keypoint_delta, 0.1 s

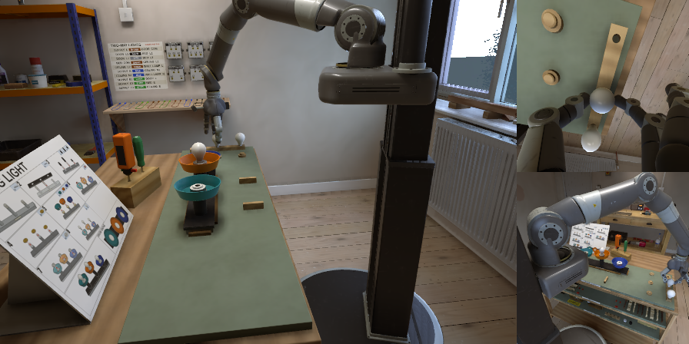R -202 393 1508, 0 100 0, -29 0 96, 39, tips 0 -33 176, 30 110 168, 0 28 178, -30 108 170. Base. Camera 476, -1 35 94, 100 3 0

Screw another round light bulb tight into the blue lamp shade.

R500490500496500514504500486t500512497i500492505m500480494r500493504 B500500500
